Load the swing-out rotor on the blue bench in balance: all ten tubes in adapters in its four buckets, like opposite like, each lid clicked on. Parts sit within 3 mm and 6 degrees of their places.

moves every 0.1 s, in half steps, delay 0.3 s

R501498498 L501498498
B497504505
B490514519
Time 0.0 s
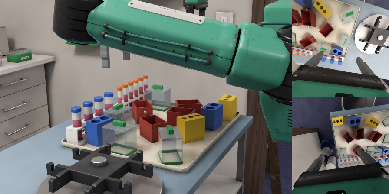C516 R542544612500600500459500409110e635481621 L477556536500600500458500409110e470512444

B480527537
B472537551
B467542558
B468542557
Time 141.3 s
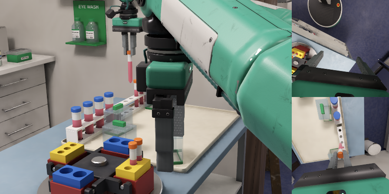C516 R482560608500600500412499547018e574522601 L509556382500600500481500402110e541526299

R506488388e486488491
R504488388
R506488388
R506490388
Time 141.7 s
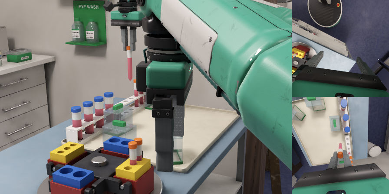C516 R483555586500600501412499547018e573520600 L509556382500600500481500402110e541526299

R506490389
R506488388
R506488388e459480473
R506488389
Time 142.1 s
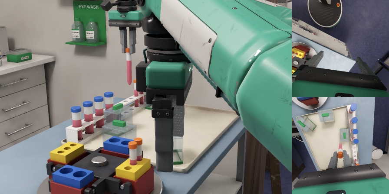C516 R484553563500600500412500547018e567518597 L509556382500600500481500402110e540526299

R506488389
R506488388
R506488389
R506488389
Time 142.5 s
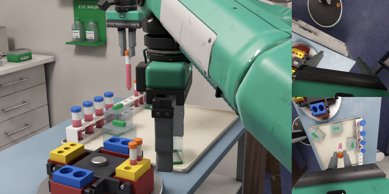C516 R485551540500600500412500547018e558514591 L509556382500600500481500402110e540526299

R506488389e446476447
R506488389
R508488389
R509488391
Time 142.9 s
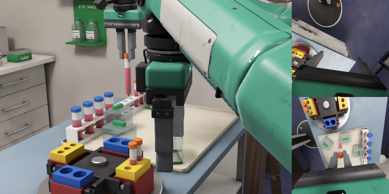C516 R486549514500600500412500547018e547510581 L509556382500600500481500402110e540526299

R507488391
R507488391
R506488389e454478421
R509492391
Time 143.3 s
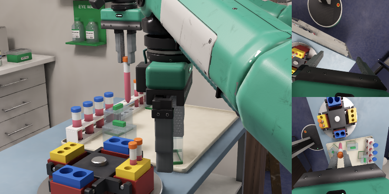C516 R487547493501600500412500547018e536506568 L509556382500600500481500402110e540526299

R509498391
R507518400
R505542410
R506574441
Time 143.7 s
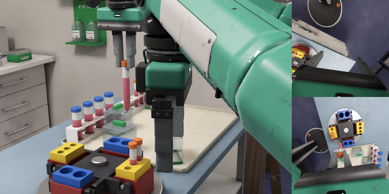C516 R488545470501600500412500547018e527502550 L509556382500600500481500402110e540526299

R504590472
R502584493499502502500
R502562501
R504534501
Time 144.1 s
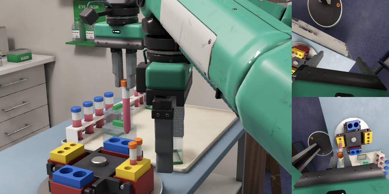C516 R489556454501600500412500547018e521508540 L509556381500600500481500402110e540526299

R504514501
hold
hold
hold
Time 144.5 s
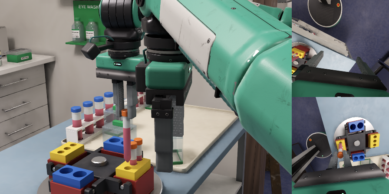C516 R489568453500600500412500547018e519512541 L509556382500600500481500402110e540526299

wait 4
R503498503
R503498505
hold
hold
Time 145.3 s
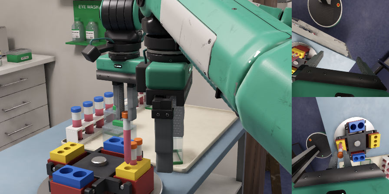C516 R489568453500600500412500547018e519512541 L509556382500600500481500402110e540526299

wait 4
R502506501
R502514500
R502522500502500500500
R502528500
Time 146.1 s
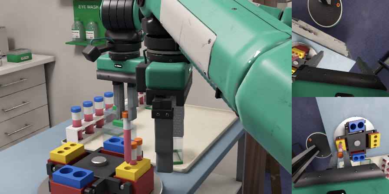C516 R489569454500600500412500547018e519512541 L509556382500600500481500402110e540526299

R502534501e495514495
R502538501e495516497
R503540503
R502540501
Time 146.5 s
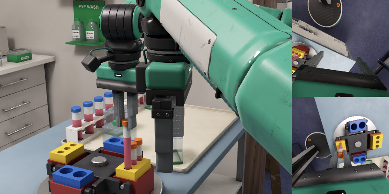C516 R489575453500600501412500547018e519515540 L509556382500600500481500402110e540526299

R502540501
R502538501
R502530501
R502522501
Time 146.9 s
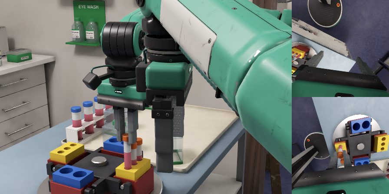C516 R488583453500600501412500547018e518519540 L509556382500600500481500402110e540526299

R504512501
hold
hold
hold
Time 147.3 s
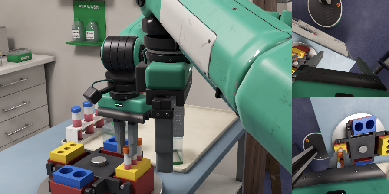C516 R489588453500600501412500547018e517522540 L509556382500600500481500402110e540526299

R502498501500500500500
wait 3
R502498501500500500513
hold
hold
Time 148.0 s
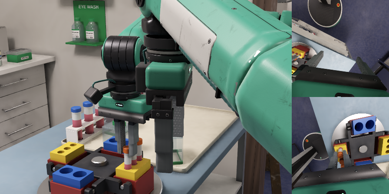C516 R489588453500600501412499547018e517522540 L509556382500600500481500402110e540526299

hold
hold
hold
hold
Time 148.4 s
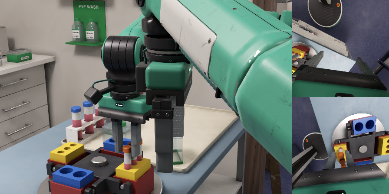C516 R489588453500600501412499547031e517522540 L509556382500600500481500402110e540526299

R503472512
R503446528
R502440561
R501452590
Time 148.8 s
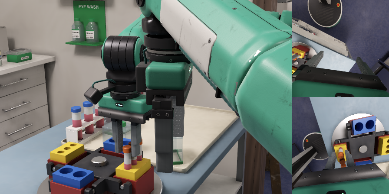C516 R489586454500600501412499547031e518521541 L508556382500600500481500402110e540526299

R500472611
R499490615
R501498615
R501500615
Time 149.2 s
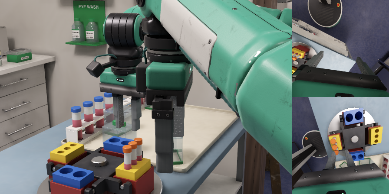C516 R488577470500600501412499547031e525517555 L509556382500600500481500402110e540526299

R501500617e560506580
R501502617e561506572
R501500617e561508566
R501500615500500498503e562510561
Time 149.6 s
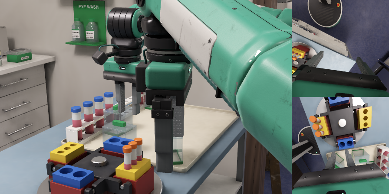C516 R488577497499600501412499547031e536518573 L509556382500600500481500402110e541526298

R501500615
R501500615
R501502617
R501500615
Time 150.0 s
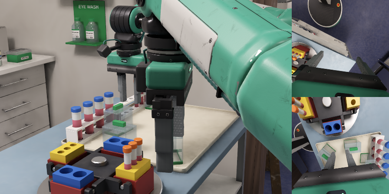C516 R488577518500600500412500547034e550520587 L509556382500600500481500402110e541526298

R501500615
R501500615e553508531
R501502615e549502525
R501500615
